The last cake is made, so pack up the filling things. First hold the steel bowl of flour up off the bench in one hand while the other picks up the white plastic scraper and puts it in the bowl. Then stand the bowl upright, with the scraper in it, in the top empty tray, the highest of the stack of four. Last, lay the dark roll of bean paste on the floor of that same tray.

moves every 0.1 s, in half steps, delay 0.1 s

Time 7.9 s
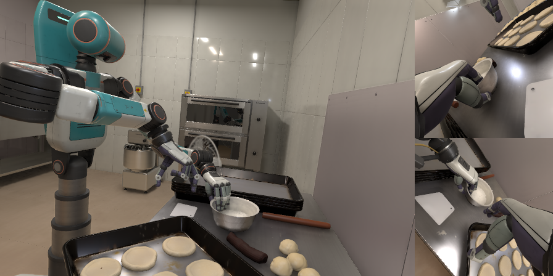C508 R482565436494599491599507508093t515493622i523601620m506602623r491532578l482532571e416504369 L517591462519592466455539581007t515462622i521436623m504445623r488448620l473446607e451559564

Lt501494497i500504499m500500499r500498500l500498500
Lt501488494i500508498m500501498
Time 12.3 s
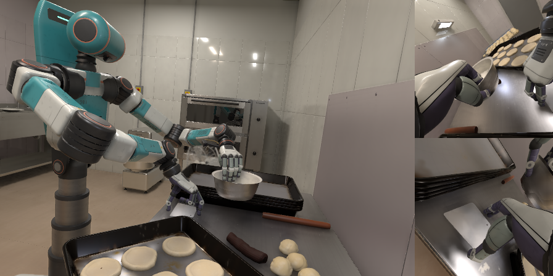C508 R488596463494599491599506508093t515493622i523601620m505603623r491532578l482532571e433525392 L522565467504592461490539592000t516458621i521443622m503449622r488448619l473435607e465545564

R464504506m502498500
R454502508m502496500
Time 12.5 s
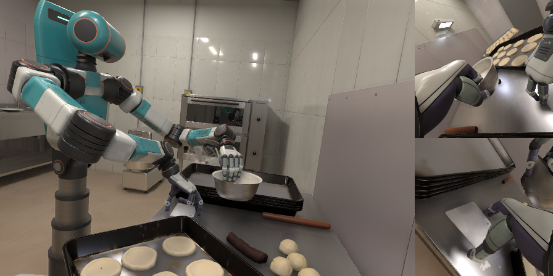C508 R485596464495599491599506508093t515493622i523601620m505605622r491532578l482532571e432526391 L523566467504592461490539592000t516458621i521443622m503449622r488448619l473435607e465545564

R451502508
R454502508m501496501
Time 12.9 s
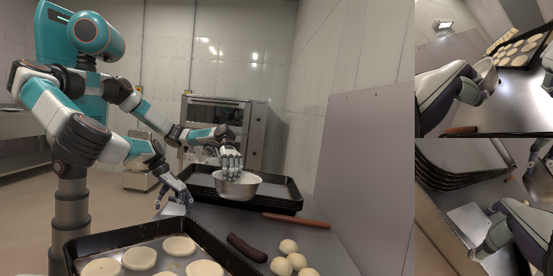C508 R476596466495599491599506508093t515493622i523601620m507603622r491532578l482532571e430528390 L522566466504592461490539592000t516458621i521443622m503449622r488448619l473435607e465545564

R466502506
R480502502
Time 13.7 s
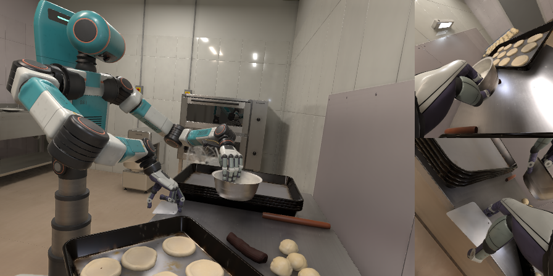C508 R470596467495599491599506508092t515494622i523601620m507600623r491532578l482532571e430529389 L522566466504592461490539592000t516458621i521443622m503448622r488448619l473435607e465545564

R486478501505496488500t500510500i500491502m500491500
R485476503507494480500t500511500i500490502m500490500
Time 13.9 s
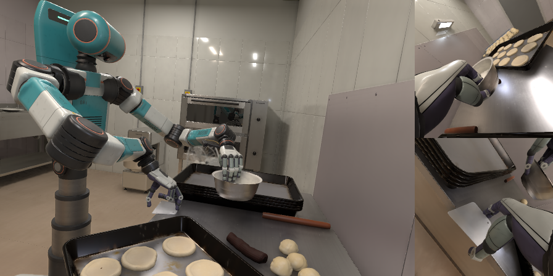C508 R469593467499600492600502510081t515500622i523595622m507595623r491532578l482532571e428528388 L522565467504592461490539592000t516458621i521443622m503448622r488448619l473435607e465545564

R482480506508492472500t500511500i500490501m500490500
R481486507509490468500t500510500i500491501m500490500
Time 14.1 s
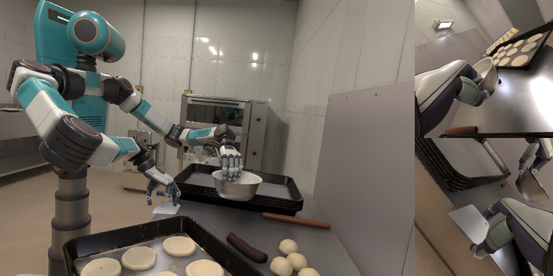C508 R467591467509599495599491513067t515507622i523589623m507588623r491532578l482532571e426530386 L522565467504592461490539592000t516458621i521443622m503448622r488448619l473435607e465545564

R482488509510490467500t500508500i500490500m500489500e469520481
R479492509511490465500t500506500i500490500m500489500e467522483
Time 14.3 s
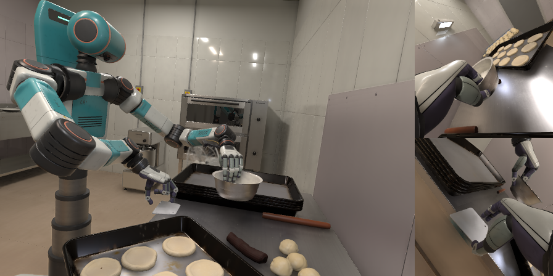C508 R466590468522598499596479516056t515512622i523583623m507582623r491532578l482532571e422532384 L522566466504592461490539592000t516458621i521443622m503448622r488448619l473435607e465545564

R479494509511492465500t500505500i500489500m500489500e463526485
R482500506510492467500t500506500i500489500m500489500
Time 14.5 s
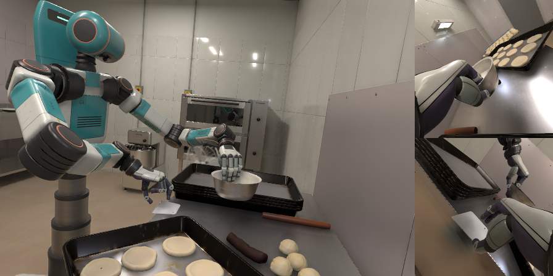C508 R464589469534594504592465518045t515516622i523576623m507575623r491532578l482532571e418535382 L522565466504592461490539592000t516458621i521443622m503448622r488448619l473435607e465545564

R483510504510490467500t500506500i500491500m500495500
R483522501511490465500t500507500i500496500m500496500 Lt497476487r501505498
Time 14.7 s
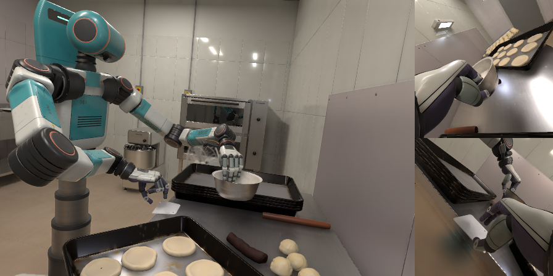C508 R462590470545589509586454519035t515519622i523570623m507569623r491532578l482532571e413538381 L522565467504592461490539592000t516458621i521443622m503448622r488448619l473435607e465545564

R483530499511490465500t500507500i500497500
R483534496511490465500t500504500e460532498
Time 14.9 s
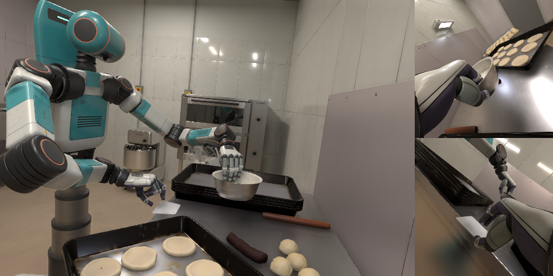C508 R461593470556582514579442520030t515523622i523568623m507568623r491532578l482532571e408542380 L523565467504592461490539592000t515458621i521443622m503448622r488448619l473435607e465545564

R488532498510490467500t500505500
R497528497510490467500t500504499i500498500m500497499r500499499l501500500
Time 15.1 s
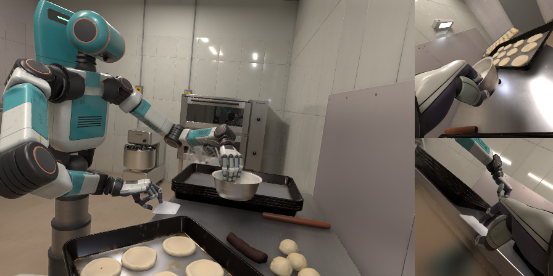C508 R460597470565573520570432520027t515525622i523567623m507567623r491532578l482532571e405545380 L522565466504592461490539592000t515458621i521443622m503448622r488448619l473435607e465545564

R506516500510492469500t500501500i501500500m500499500
R513506503508492475500t500501500i500501500
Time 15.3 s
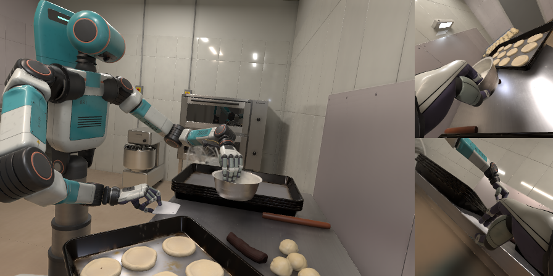C508 R461599470572564525561423520023t516528622i524566623m507566623r491531578l482532570e403548381 L522565466504592461490539592000t515458621i521443622m503448622r488448619l473435607e465545564

R515500504504494483500i500501500m500501500
R510498503502498491500
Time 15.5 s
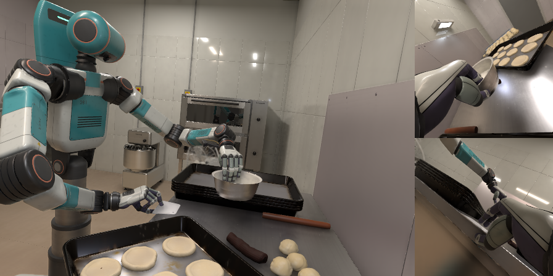C508 R463599471576559528555419520024t516528622i524567623m507566623r491531578l482532570e403549382 L522565466504592461490539592000t515458621i521443622m503448622r488448619l473435607e465545564

R504498501501500496500
hold
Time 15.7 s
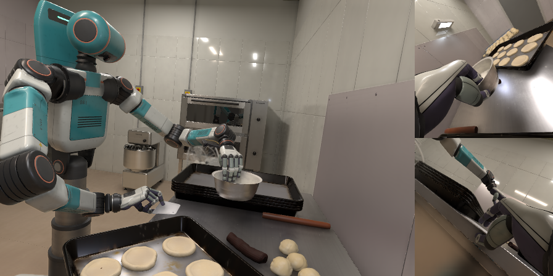C508 R463598471577557528554418520024t516528622i524567623m507567623r491531578l482532570e403549383 L522565466504592461490539592000t515458621i521443622m503448622r488448619l473435607e465545564

hold
hold
Rt499504500i500497500m500497500
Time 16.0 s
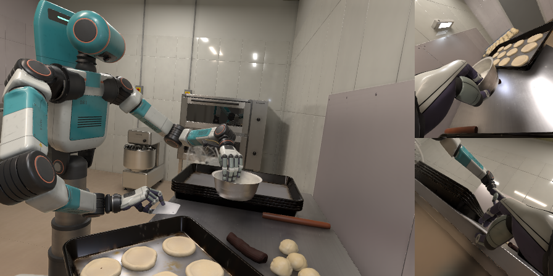C508 R463598471577557528554418520024t516528622i524567623m507567623r491531578l482532570e403549383 L522565466504592461490539592000t515458621i521443622m503448622r488448619l473435607e465545564

Rt499505500i500495500m500496500 Lt496477488r501506497
Rt500505500i500495500m500496500
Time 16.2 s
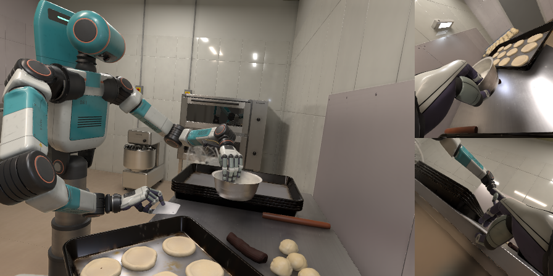C508 R464598471577557528554418520021t515530622i524565623m507565623r491531578l482532570e404549383 L523566466504592461490539592000t515458621i521443622m503448622r488448619l473435607e465545564

R499498502t500505500i500495499m500496500 L497496500
Rt500505500i500496499m500496500
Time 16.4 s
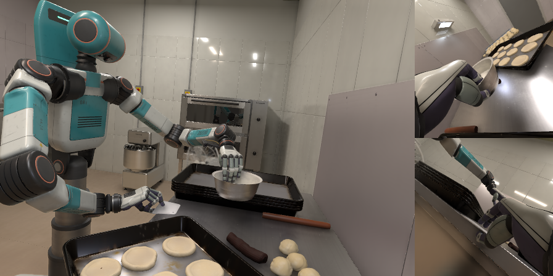C508 R463598471577557528554418520015t515533622i524562623m507563623r491531578l482532570e404549383 L522565467504592461490539592000t515458621i521443622m503449621r488448619l473435607e465545564

Rm500496500
Rt500504500m500496500
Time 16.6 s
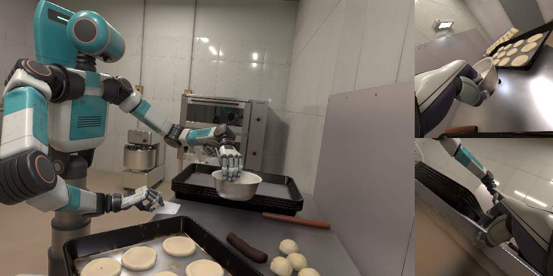C508 R464598471577557528554418520009t515536622i524559622m507560623r491531578l482532570e404549383 L522566467504592461490539592000t515458621i521443622m503449621r488448619l473435607e465545564

Rt500504500m500496500
Rt500505500i500501500m500495500
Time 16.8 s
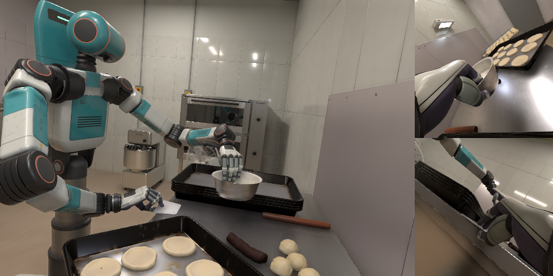C508 R464598471577557528554418520006t515537622i524559622m507558623r491531578l482532570e404549383 L522565467504592461490539592000t515458621i521443622m503449621r488448619l473435607e465545564

Rt500500499m499500500
Rt500500499
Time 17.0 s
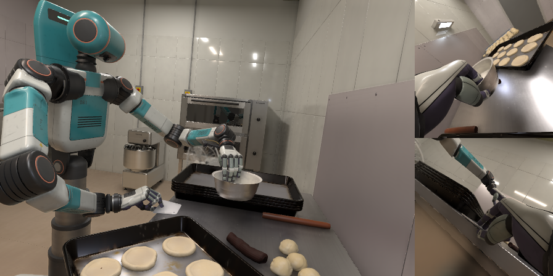C508 R464598471577557528554418520005t515538623i524559622m507557623r491531578l482532570e404549383 L522566467504592461490539592000t515458621i521443622m503449621r488448619l473435607e465545564

Rt501508497i500502501m499496498r500500499
Rt501515495i499498500m500492497r500499496l501499497
